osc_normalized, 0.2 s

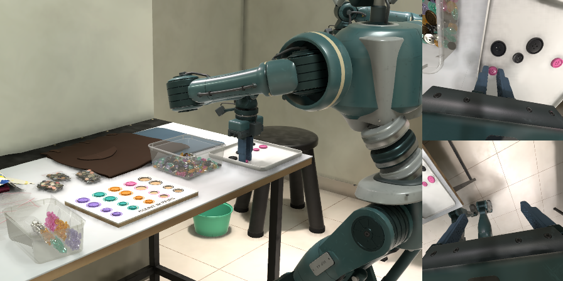R 352 -298 221, 0 0 -100, -5 -100 0, 110. L 392 83 20, 0 0 -100, 14 -99 0, 18. Base. Camera -876 1332 602, 72 -63 -29, -66 -75 1

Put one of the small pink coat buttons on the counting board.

[0.000, 0.000, 0.000, 0.000, 0.000, 0.000, -1.00, -0.001, 0.002, 0.025, 0.000, 0.000, 0.000, 0.75, 0.000, 0.000, 0.000]
